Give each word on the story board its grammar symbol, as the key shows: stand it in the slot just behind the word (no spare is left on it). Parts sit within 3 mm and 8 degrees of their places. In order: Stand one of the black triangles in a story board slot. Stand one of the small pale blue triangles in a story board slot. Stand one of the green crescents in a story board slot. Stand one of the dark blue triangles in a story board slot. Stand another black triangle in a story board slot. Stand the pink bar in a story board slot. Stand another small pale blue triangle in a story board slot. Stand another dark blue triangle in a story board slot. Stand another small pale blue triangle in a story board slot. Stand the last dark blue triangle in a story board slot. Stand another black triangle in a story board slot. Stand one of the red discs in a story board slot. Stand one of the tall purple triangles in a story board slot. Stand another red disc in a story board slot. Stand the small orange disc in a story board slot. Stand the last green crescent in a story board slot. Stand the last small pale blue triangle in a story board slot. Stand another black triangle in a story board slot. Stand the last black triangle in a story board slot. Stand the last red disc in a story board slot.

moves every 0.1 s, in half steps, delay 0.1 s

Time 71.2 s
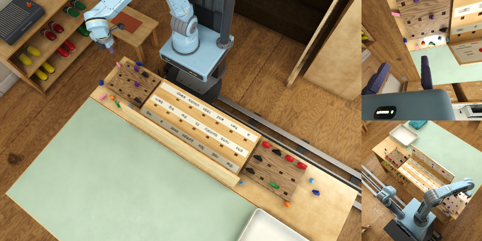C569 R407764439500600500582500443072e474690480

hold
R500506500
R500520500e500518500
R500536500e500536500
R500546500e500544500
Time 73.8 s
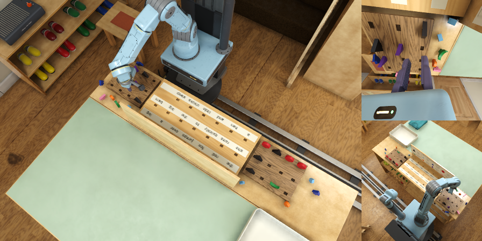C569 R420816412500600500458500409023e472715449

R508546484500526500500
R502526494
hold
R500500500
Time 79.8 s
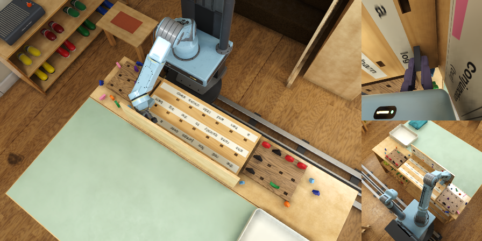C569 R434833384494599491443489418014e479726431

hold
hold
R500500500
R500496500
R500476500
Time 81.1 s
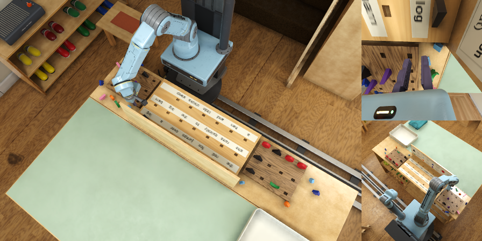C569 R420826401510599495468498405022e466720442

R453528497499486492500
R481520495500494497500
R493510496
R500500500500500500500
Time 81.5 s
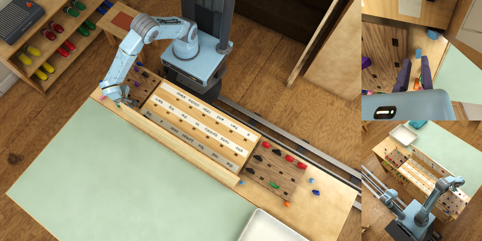C569 R411831400517599496477500403022e453728439

hold
hold
R500510500500502500500
R499522502500504500500
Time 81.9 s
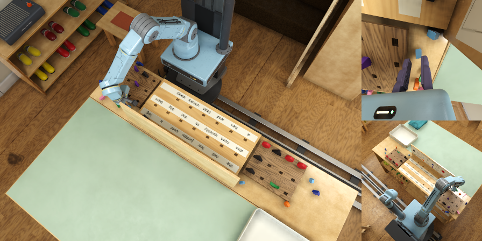C569 R411832400517599496477500403022e453728439

R499530502
R500528503
R500522503
R500512503500500500478
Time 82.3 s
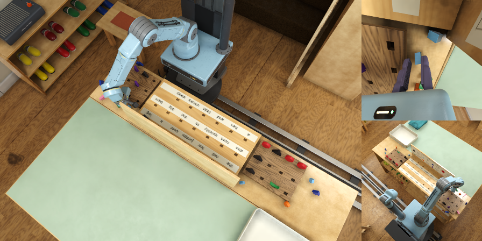C569 R411837401517599496476500403022e451730437

R502506501
hold
hold
hold
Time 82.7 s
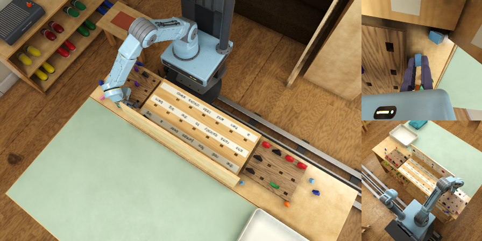C569 R411838401517599496476500403011e451731437

hold
R500500500
R504480501
R511458499500502500500
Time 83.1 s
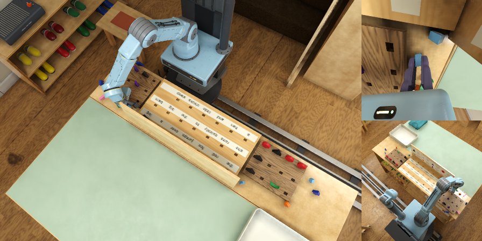C569 R411838401517599496476500403011e451731437

R542454496496508502500
R579468490495516503500
R601478475495522503500
R606484461495524503500
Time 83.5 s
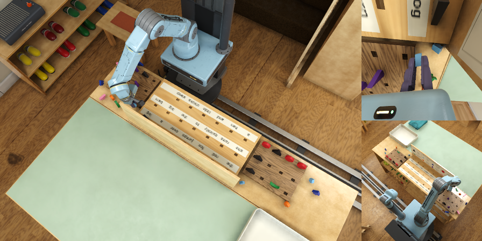C569 R423830399514599492467497405011e459724441

R597484446493522505500
R592482434492522504500
R581488422492522501500
R568494416492520501500
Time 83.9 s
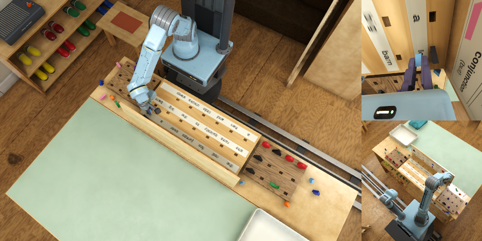C569 R444826386510598485452491413011e475719440

R546508432494516501500
R527522458496510502500
R510520482
hold
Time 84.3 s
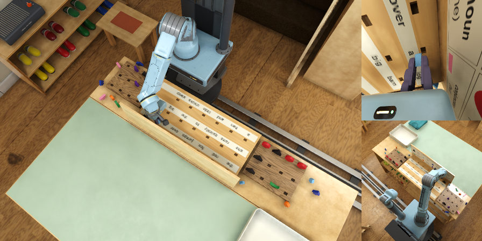C569 R453829374507598480443488419011e482723434

hold
hold
R498504499
R497506497
R497508495
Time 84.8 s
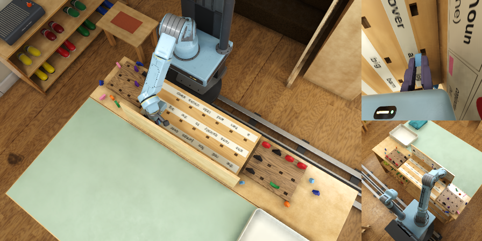C569 R453829373507598480443488419011e482724433

R497508495
R495510493
R495508493502500501500
R498508496
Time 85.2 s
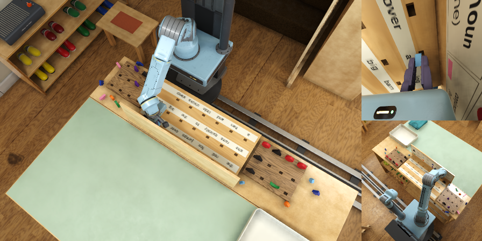C569 R452831372507598480443488419011e481725432

R500508500
R500510500
R498510499
R498512499
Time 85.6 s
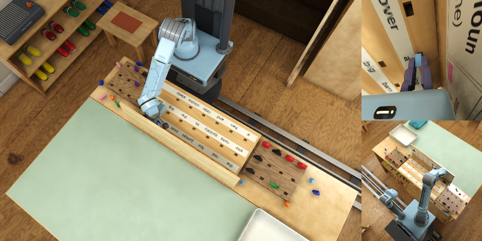C569 R452833372507598481443488418011e481726431

R500514500
R502514501
R502512501
hold
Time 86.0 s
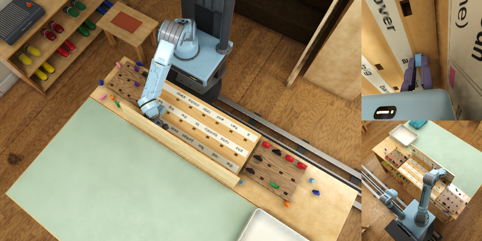C569 R451835371506598480443487419011e480728429

R502506501
R502506501
hold
R500500500
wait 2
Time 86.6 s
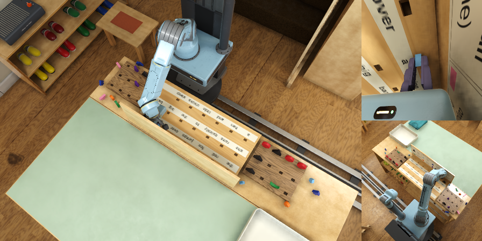C569 R451836371507598481443488419011e480728429

hold
R500500500500500500511
hold
hold
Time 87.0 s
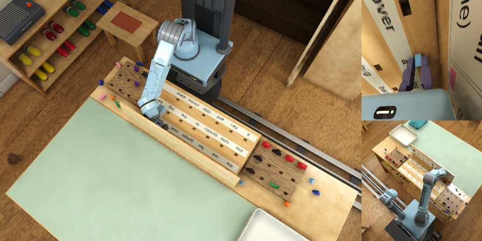C569 R451836371507598481443488419019e480728429

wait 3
R500500500
R500482500
R499456502
R483444517
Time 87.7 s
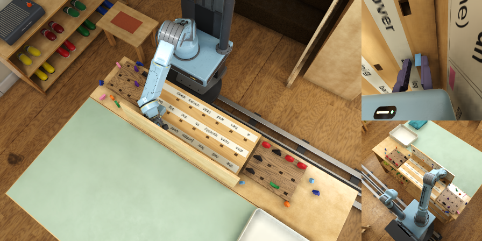C569 R451835371507598481443488419022e481727429

R458452538
R433470559
R418488573
R411500582
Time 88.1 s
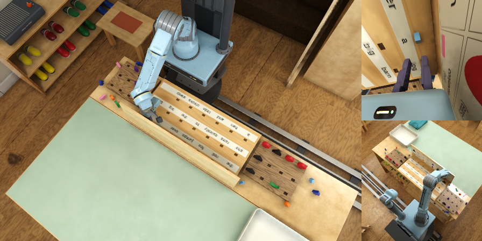C569 R441824381507598481443488419022e475720439

R408502585
R409502583504506501500
R408504585511518499500
R408504582516528500500
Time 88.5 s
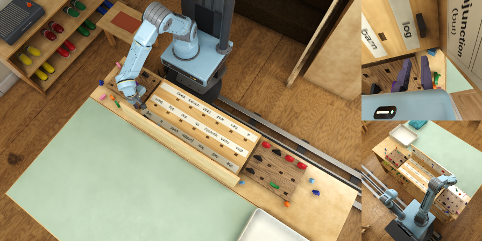C569 R423825397506598482442489419022e467719445

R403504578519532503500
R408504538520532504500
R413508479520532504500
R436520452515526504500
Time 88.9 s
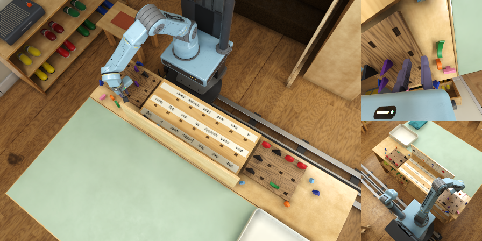C569 R403825412503600493426498433022e459723442

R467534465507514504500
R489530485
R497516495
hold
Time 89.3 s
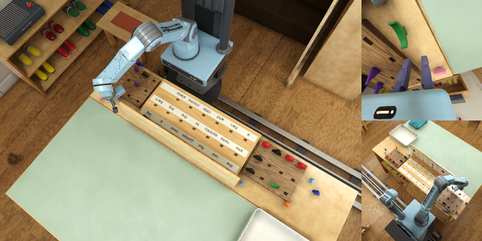C569 R394831405501600500418501443022e455733432

hold
R503498500500498500500
R506482505500490500500
R509470511500480500500
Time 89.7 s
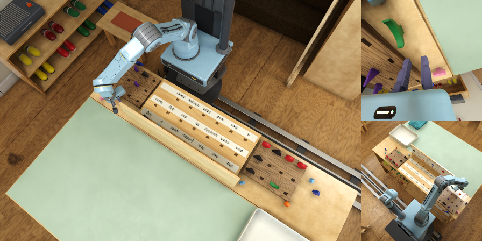C569 R394831405500600500418500442022e455733432

R510474516500458500500
R512488520500438500500
R515496523500428500500
R518498525500428500500
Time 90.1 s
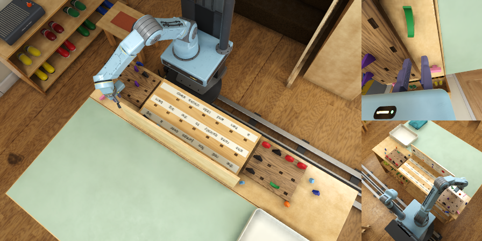C569 R397826408500600500439500421022e456727438

R519500524500428500500
R519500521500428500500
R520502514501426498500
R519500511501428498500
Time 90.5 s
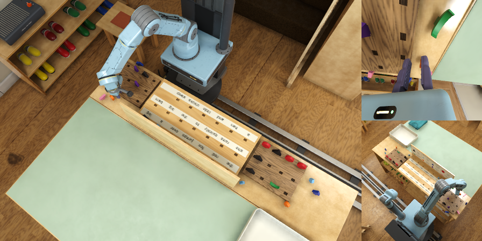C569 R401826413500600500496500400022e454722447

R522502505500430500500
R523500501500430500500
R524502496500428500500
R523502491500428500500
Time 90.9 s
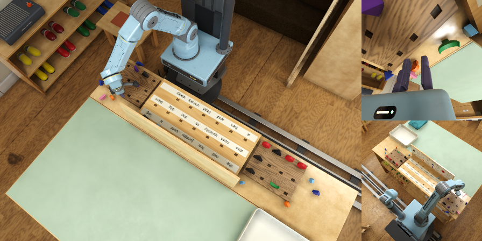C569 R406827414500600501548501412022e453720451

R524502486500428500500
R527502483500428500500
R524502484500428500500
R521504481500428500500
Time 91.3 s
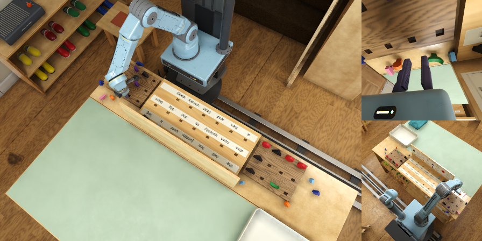C569 R411827411499600501587501450022e452719453

R517504480498428499500
R510502479498428499500
R501500477500428500500
R494500476500428500500
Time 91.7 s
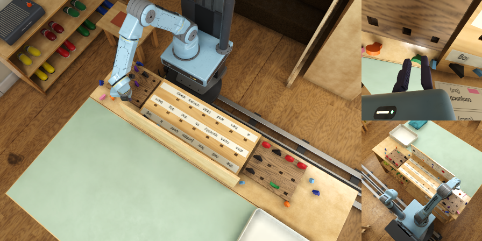C569 R414828407500600500600500503022e449720454

R488502477500430500500
R487506478500432500500
R487514481500448500500
R490522487500468500500
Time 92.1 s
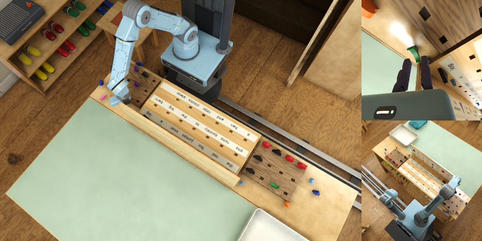C569 R412828402499600500586500551022e443724454

R495516493500486500500
hold
R500500500
hold
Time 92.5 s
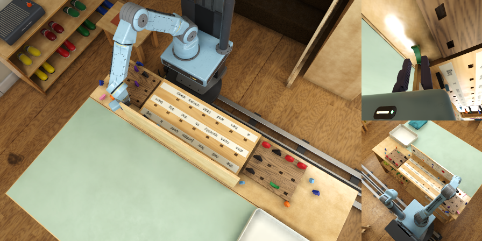C569 R411831401499600500580500560022e441725453

R500502500497500497500
R500508500485504487500
R500516497473506480500
R498526499479504485500
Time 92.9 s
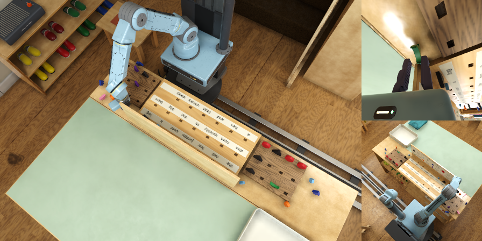C569 R411832400503600495581500559022e439726455

R500534500
R500528497
R497516497500502500478
R497506497
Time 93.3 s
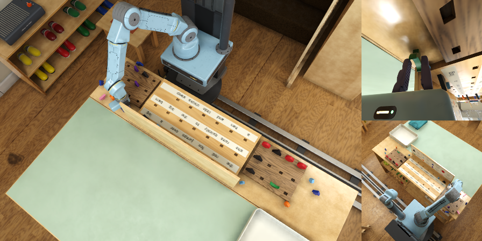C569 R411838400510599486582500557022e432729458

hold
hold
hold
hold
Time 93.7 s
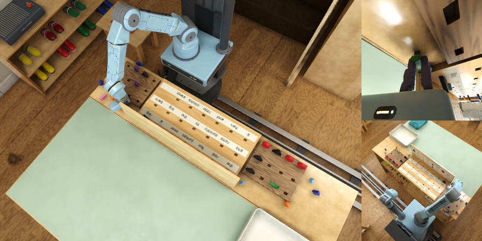C569 R410839400510599486582500557012e432730457

R502496501
R506474502
R513452503500504500500
R530456507503528500500
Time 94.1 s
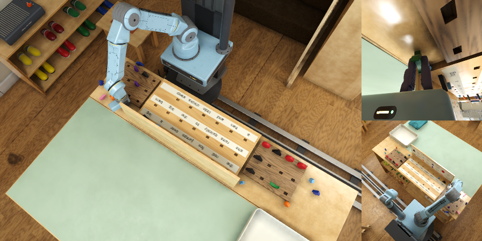C569 R411835400510599486583500556011e435726459

R549474510507552498500
R564488514508566499500
R571496515508572499500
R573498509508572499500
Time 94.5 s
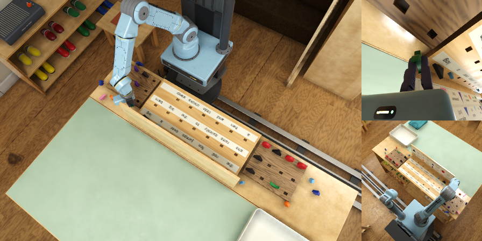C569 R422830402505599487598498520011e449719457

R571498502507572501500
R569496492504572501500
R567496483504572501500
R564494473504570501500
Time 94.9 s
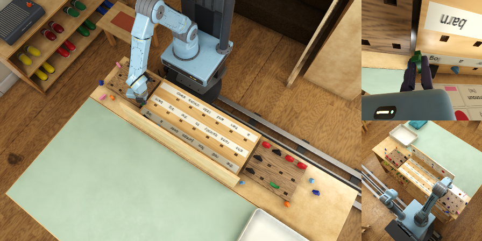C569 R436829402499599490596498472011e462715453

R565492463502572501500
R563492459500574503500
R562492458500572503500
R558492455497572503500
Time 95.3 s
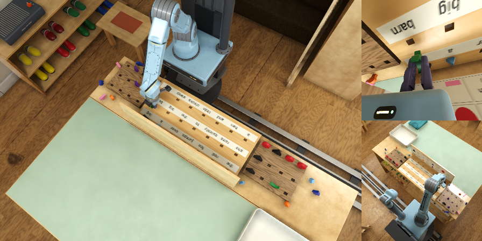C569 R450828395494600493568499427011e478715446

R555492452496572505500
R549494447496572505500
R542496444496570505500
R533498436493572505500
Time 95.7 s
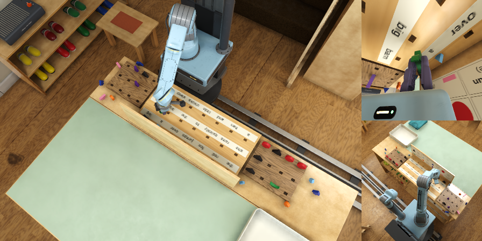C569 R462826385488599496520499402011e493718440

R526498431492572506500
R519500427491572508500
R516502430491568508500
R512514448492550506500
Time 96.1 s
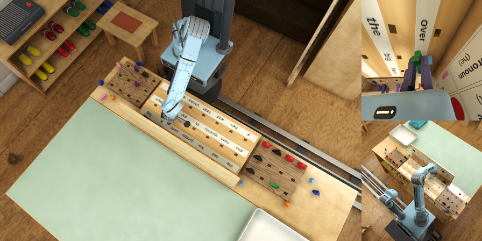C569 R468825370482598499467493406011e506727430

R507524467495532503500
R503518484496514502500
hold
R499500502
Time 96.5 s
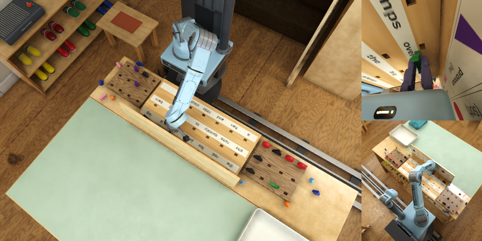C569 R470829362479598501444488418011e512736424

R499500502500500500500
R498500499
R497504497
R495508496500502500500
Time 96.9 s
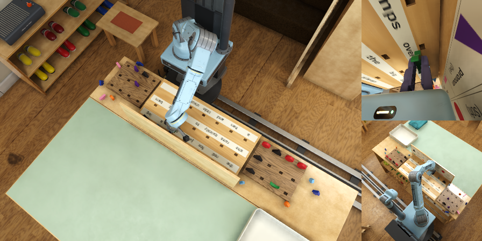C569 R470829362479598500444488418011e512736424

R495508496
R494508495500502500500
R494510495
R494510495502502501500
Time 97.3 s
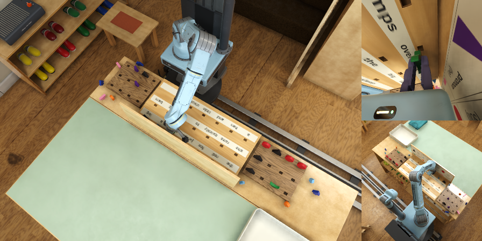C569 R468831361479598501442488419011e511738422

R497508497
R498508499
R500510500
R500512500
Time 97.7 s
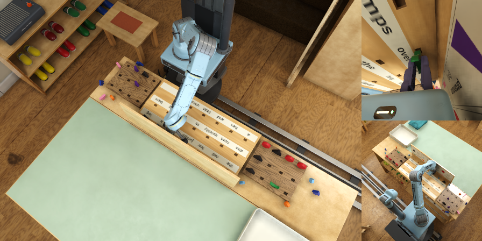C569 R468832360478598501442488419011e511739421

R500512500
R500512500
R500512500
R500512500
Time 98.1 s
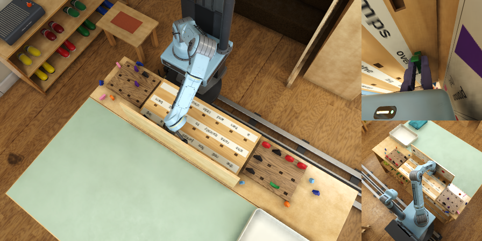C569 R468835360478598501442488419011e511740420

hold
R502506501
hold
hold
R500500500
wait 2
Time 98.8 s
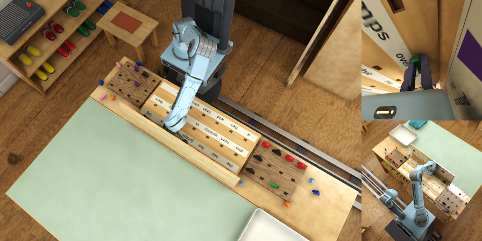C569 R467836360478598501442488419011e511741419

hold
R500500500500500500510
hold
hold
hold
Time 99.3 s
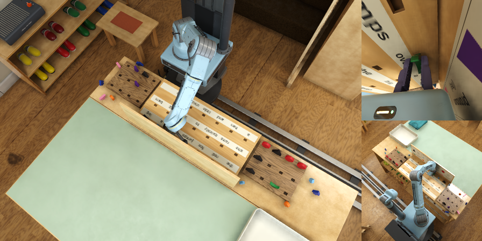C569 R467836360478598501442488419022e511741419

hold
R500500500
R500492500
R500470500
R496448507500498500500
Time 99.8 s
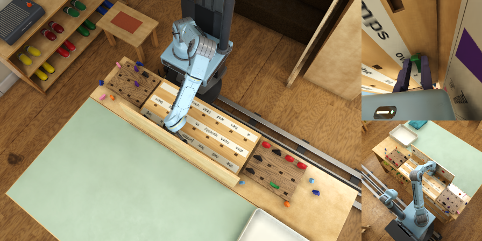C569 R467835360478598501442488419022e511741419

R482448534501486498500
R463462563505474497500
R445480584508464494500
R433494590509458492500
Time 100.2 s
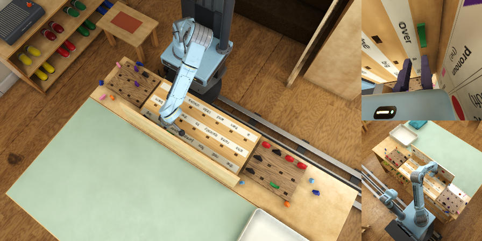C569 R462825369480598501453491412022e508731427

R421500585508458494500
R411500579508458494500
R406500572508458494500
R404502568508458494500
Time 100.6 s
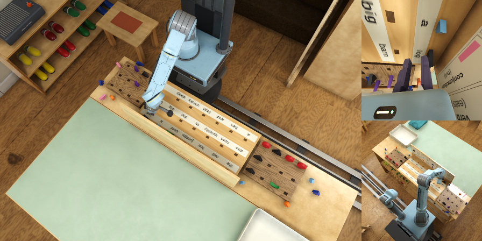C569 R444825388485599501483498401022e492722435

R403502570505456494500
R403500570505456494500
R404500568505456494500
R404502568505456494500
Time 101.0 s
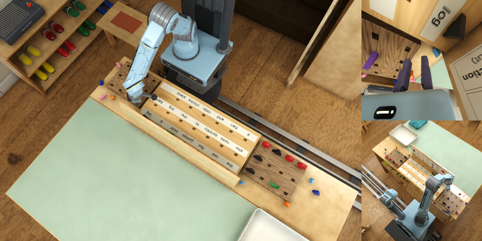C569 R423825403489599500516502401022e474718443

R403500570505456494500
R404500568502458494500
R404502568502458494500
R403502570502456494500
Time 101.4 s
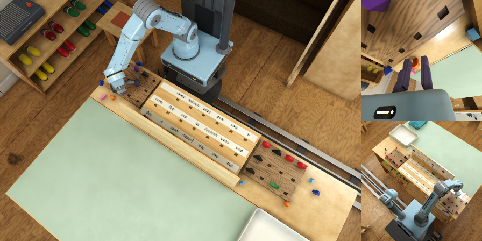C569 R400826420494600500550503414022e453719453

R403500570502456494500
R403500570502456494500
R408502566501458496500
R416504560499462494500
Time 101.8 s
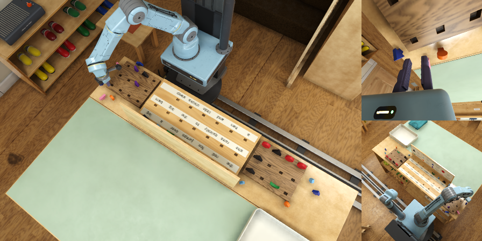C569 R381826433498600501573502432022e441722460

R441516542500474497500
R468524523500486500500
R489516507500494500500
hold
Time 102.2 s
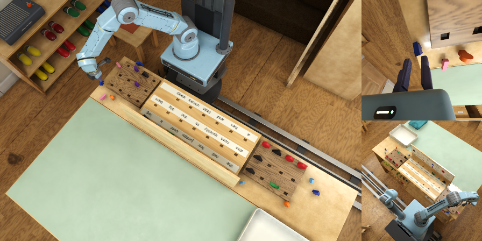C569 R370829441500600500584500445022e429727466

hold
hold
R503510503500480500500
R506522505500464500500
